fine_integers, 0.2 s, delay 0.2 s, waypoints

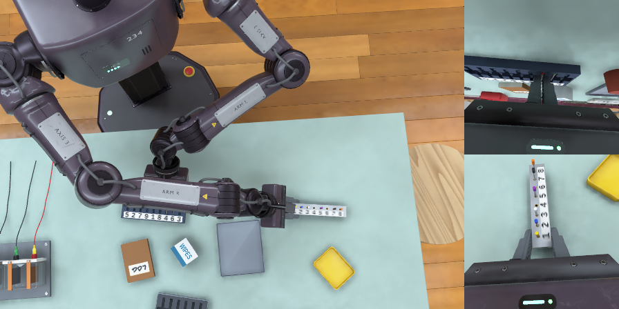R 620 198 20, 35 56 -75, 85 -53 0, 30. L 442 -103 22, 58 -40 -71, 56 83 0, 2. Base. Camera 585 13 1332, -14 8 -99, 48 87 1
62017,19824,2036,-23223,-12852,-8840,2976,44207,-10275,2219,6954,22725,-2908,223,0,0,0

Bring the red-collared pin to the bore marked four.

62012,19889,2042,-23123,-12937,-8826,130,43500,-9323,3849,4994,23377,-3693,36,9,-21,2
